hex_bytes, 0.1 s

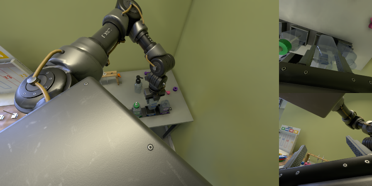R -54 445 123, -53 -50 68, 83 -47 29, 110. L 83 580 327, 1 100 0, 97 -1 24, 53. Base. Head 43 56. Camera 708, 0 83 55, 100 0 0

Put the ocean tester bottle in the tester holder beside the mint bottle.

8008008008008008000007E87F18078058048398A2800800800800800
